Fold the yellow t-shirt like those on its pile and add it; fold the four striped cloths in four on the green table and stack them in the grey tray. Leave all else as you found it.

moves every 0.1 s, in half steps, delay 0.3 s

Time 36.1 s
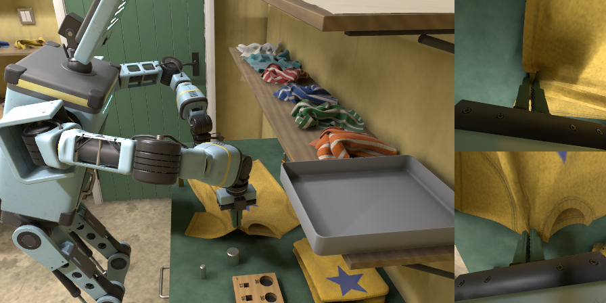C528 R508685476500600499596500529004e463597423 L476698576501600497529496404006e439607636

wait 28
R502494500 L502496498
R506488501 L504482498
R508480501502500500500 L508466501
R508474501 L510452503500500500495
R508472501 L512446503
R508474503 L512448503
R508474503 L512450501
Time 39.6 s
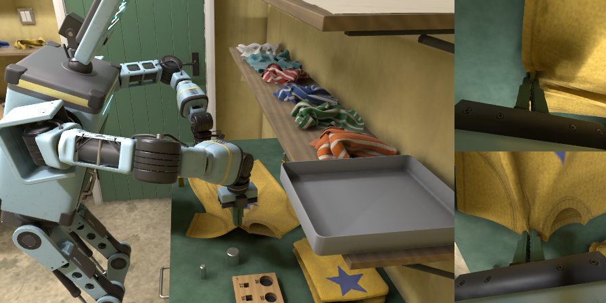C528 R509682476500600500596500529004e463596423 L477694576501600496529496404005e439605636

R508472503 L512448501
R510472503 L512448503
R508474501 L512450503e496470502
R506480501 L510460503
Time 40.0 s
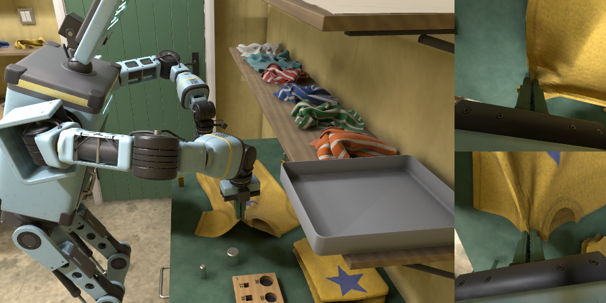C528 R511676477500600501596500529004e463594423 L480683577501600496529496404004e438600638

R506486501 L506472501
R504492500 L502486500
hold
hold
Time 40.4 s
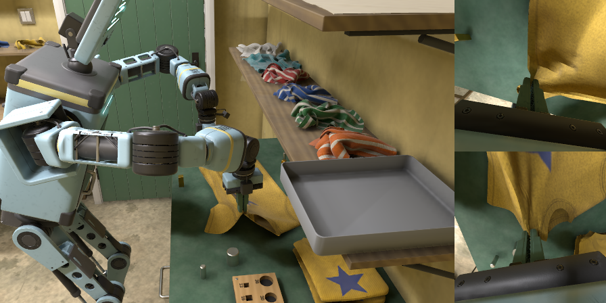C528 R513670477500600501596500529004e463591423 L482672578501600496529496404004e437594638

hold
hold
L500500500
hold
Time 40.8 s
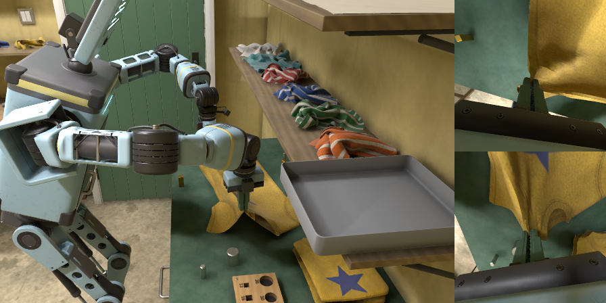C528 R513669477500600501596500529004e463591423 L482670578501600496529496404004e437593638

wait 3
R498494500 L500494500
R498486500 L500486502502500500500
R498478500500502500500 L500478502
R498474500 L500472502
R496464502 L498464502502502502500
R494456501500502500500 L498456502
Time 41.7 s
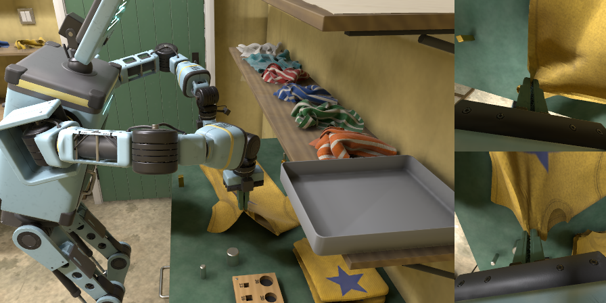C528 R513668477500600500596500529004e462590423 L482669578501600497529497404004e436593638

R492450499 L498448504502502500500
R490446499500502500500e490470495 L498442504502504500500
R486442498498504500500e489466495 L496442504
R484442498e487468493 L496440504502502500500e492468497
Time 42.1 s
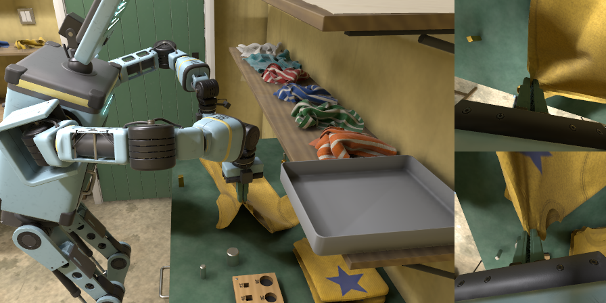C528 R512660477500600501596500528004e461587422 L482661578500600498528498404004e435589638

R484442498500502502500e487472493 L494440503504502500500e490466499
R484442498 L494440501e492470499
R482444498500502500500 L494444499502502502500
R482444498500504500500 L494444499502504502500
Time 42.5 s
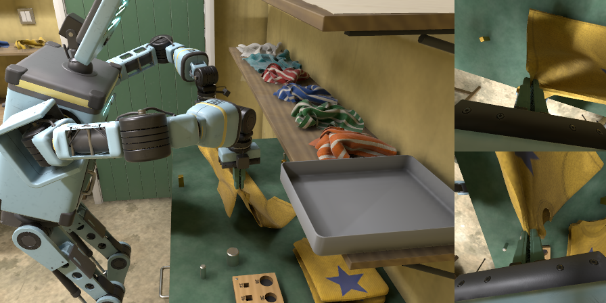C528 R509648477500600500597500526004e459580420 L481648579500600499526499404004e433583639

R480444498 L490444501
R478444498500502500500 L488442499500502500500
R476444497498502500500 L486444498500502500500
R474446495 L484446498500504500500
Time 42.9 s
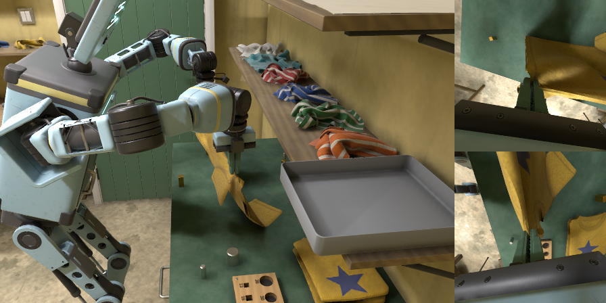C528 R505635477500600500597500524004e455575418 L480635579500600500525501403004e431577639

R472448495500504500500 L480448498e482472502
R470450495e479476490 L476450497
R466450494500502502500e477472491 L474450497502502500500
R464450496500502502500 L474450497500504500500
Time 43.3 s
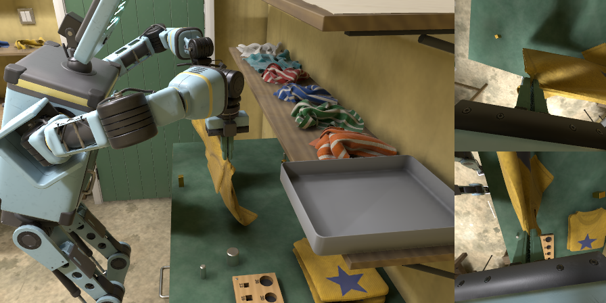C528 R500623476500600500597500523004e452570416 L477623579500600500523500403004e429573639

R460456496500504500500 L470456497
R458458495 L466460496500502502500
R453466493500502500500 L462466494502504500500
R449472492500502502500 L458470495
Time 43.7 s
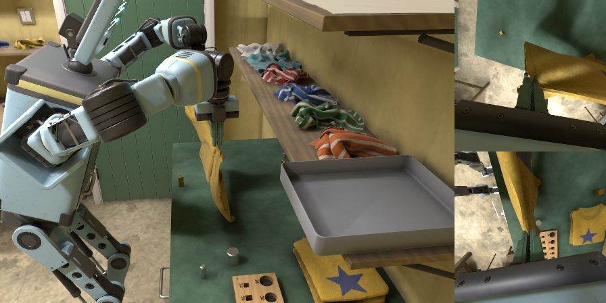C528 R493612475499600500598501521004e447565414 L471612578500600500521500402004e425567639

R447474492500502502500 L456474495500502500500
R444476494500502500500 L454478495500502502500
R442482494500504500500 L450482495500502502500
R444486494e484506480 L450484495500504500500
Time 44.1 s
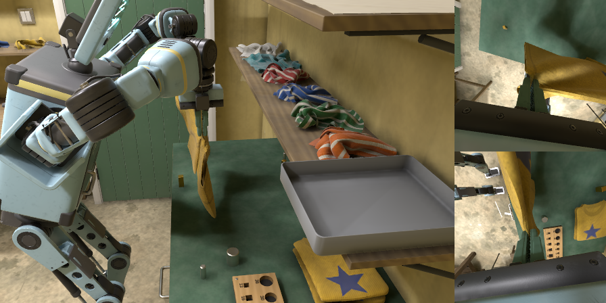C528 R483604474500600500598500519004e442562409 L463604577500600501519501402004e421564640

R448488494e488508483 L454488495
R454492495500502502500e492510485 L460492496
R462494496e497514488 L466494496
R470498497 L472498497500502502500
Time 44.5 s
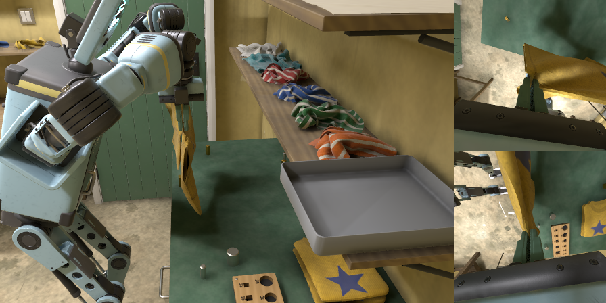C528 R470600472500600500599500517004e437562405 L452600576500600501517501402004e417562642

R478498498 L480498498
R484498498 L486498498
R490500499 L492498499
hold
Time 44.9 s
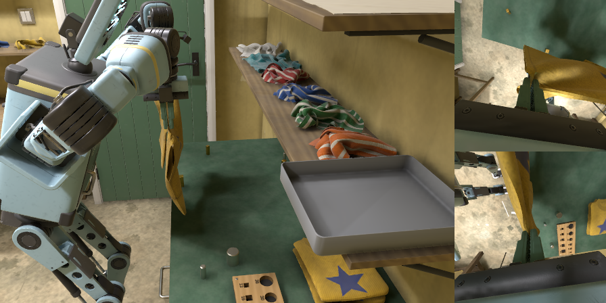C528 R462599471500600500599500516004e435564402 L444599575500600501516501401004e414561643

hold
hold
hold
hold
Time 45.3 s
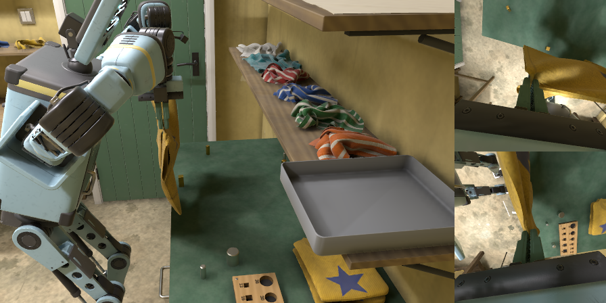C528 R459598471500600500599500516004e435564401 L442598575500600501516501401004e413561644

R500498502
hold
hold
hold
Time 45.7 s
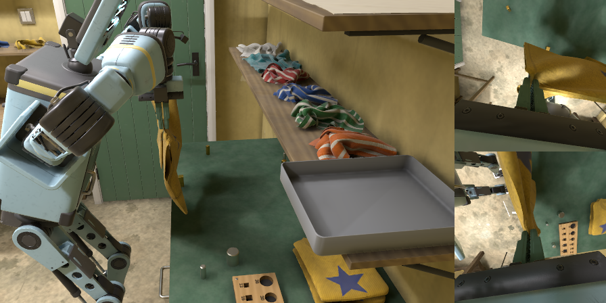C528 R459598471500600500599500516004e435564401 L443598575500600501516501401004e413561644

hold
hold
hold
hold
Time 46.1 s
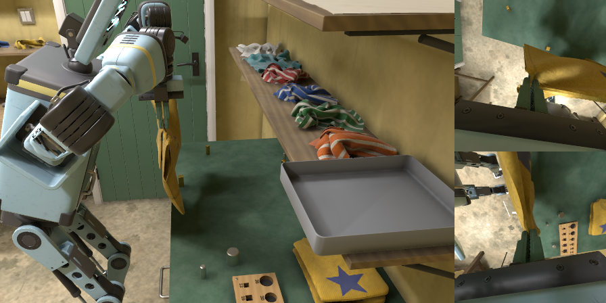C528 R459598471500600500599501516004e435564401 L443598575499600501516501401004e413561644

hold
hold
hold
hold
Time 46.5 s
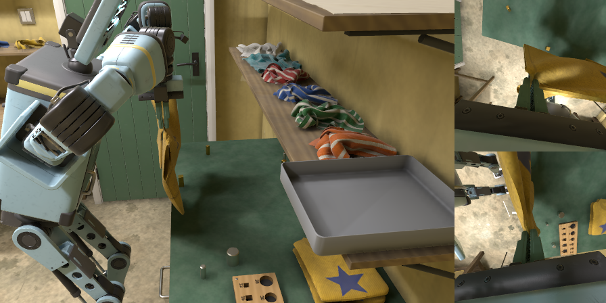C528 R459598471500600500599500516004e435564401 L443598575499600501516501401004e413561644

hold
R502502500 L508502501500500498500e496496500
R502504500500500498500 L516506502
R502508498500500496500 L524508503500500498500
R504512498 L532512505500502496500
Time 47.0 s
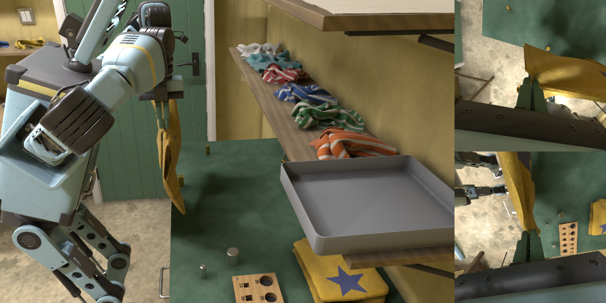C528 R459598471500600500599500516004e435564401 L443598575500600501516501401004e413561644

R506518501500500496500 L542518507501502494500
R510522501501500494500 L547522507501500494500
R514526500501500494500 L546526505501500494500
R518532500503500492500 L544532505501500492500
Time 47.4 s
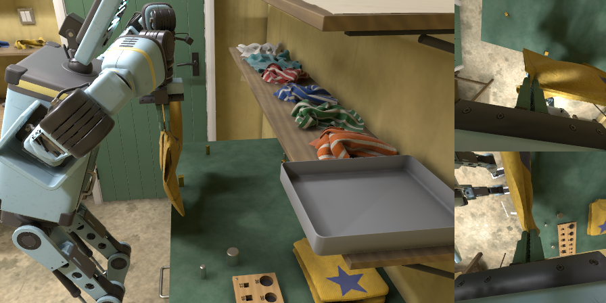C528 R460601471502600500599498516004e435565401 L449601576502600501516500401004e414561643

R524538501503500490500 L536538504501500490500
R530540501501500490500 L528540503501500488500
R534540504501500490500e506512499 L520540504501500488500e501510506
R538538504501500488500e506510499 L516540504501500490500e499508506
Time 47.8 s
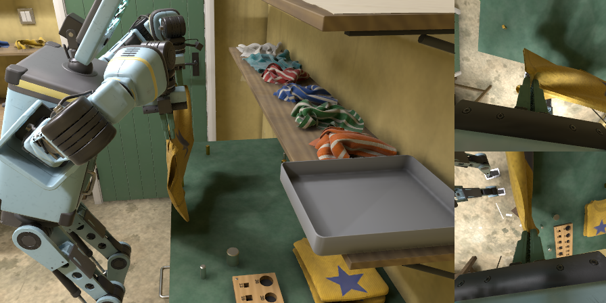C528 R463607471507600502598493516004e435568399 L459607577507600501516500401004e418565643

R538538504501500488500e508514499 L514538502501500490500
R538540504501500490500e510516499 L514540502503502490500
R540540504503500490500 L516538502503502490500
R540536504503500490500 L514538502501500490500
